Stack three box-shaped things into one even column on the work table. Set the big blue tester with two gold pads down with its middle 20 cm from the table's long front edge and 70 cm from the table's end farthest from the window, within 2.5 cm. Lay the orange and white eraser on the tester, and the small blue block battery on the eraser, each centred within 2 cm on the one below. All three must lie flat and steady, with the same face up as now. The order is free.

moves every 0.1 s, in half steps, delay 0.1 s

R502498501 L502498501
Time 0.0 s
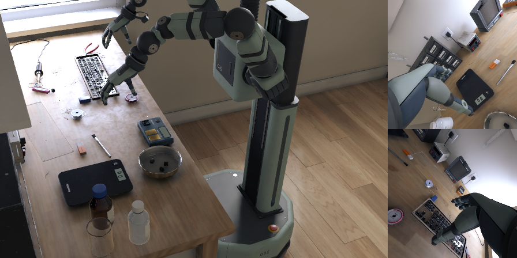C537 R433730701499600500408500461081t513490603i518589604m503590605r489590602e498646681 L449714582499600499592501539081t513510603i518411604m503411605r489410602e539648578

Lt500501500i500498500
Lt500507497i500492496m500495498r500498499
L503500499t500514493i500486492m500490494r500492496
Lt499517489i500481487m500482488r500488493
Lt500515488i500485489m500486490r500482487
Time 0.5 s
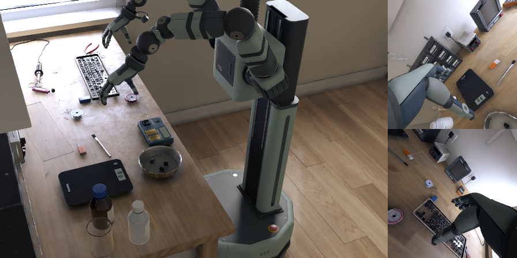C537 R433730702500600500408500461081t513490603i518589604m503590605r489590602e498646681 L449714582500600499592501539081t513519600i518404601m503404602r489406600e539648578

Lt499509492i500490491m500491493
Lt501504496i500495495m500494495
Lt500502498r500496497
Lt501500499i500501500m500499499r500500501
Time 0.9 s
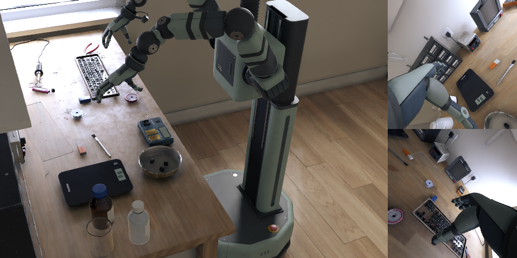C537 R433730702500600500408500461081t513490603i518589604m503590605r489590602e498646681 L449714582500600499592501539081t512530590i518390591m503391592r489390589e539648578

L509506511t500497503i500506505m500505504r500504504
L519520527t500496504m500505504r500506504
L529534547t500496504i500505504m500505504r500507505
L537548567t500497502i500505503m500505503
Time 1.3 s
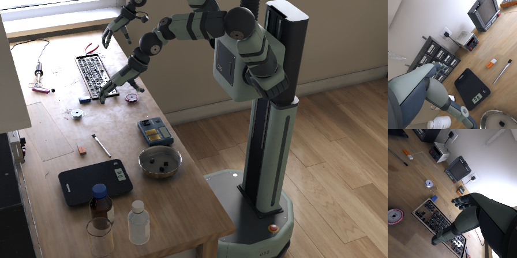C537 R433730701500600500408500461081t513490603i518589604m503590605r489590602e498646681 L451717586499600499592501539081t513528593i518395594m503394595r489394592e540647579

L543560575i500503502m500503503
L542564577t500498501m500502502
L541566574t500497502
L540570570t500498501i500502501m500501500
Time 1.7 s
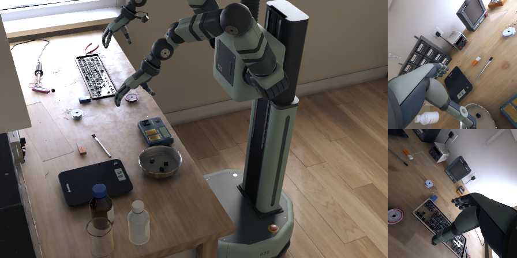C537 R433730702500600500408500461081t513490603i518589604m503590605r489590602e498646681 L460731603499600499592501539081t513525594i518399597m503398598r489397595e537647584

L539572567t500490505i500508503m500505501
L538574563t500499501i501500500m500501500
L534580557i500498499m500499500
L531586554
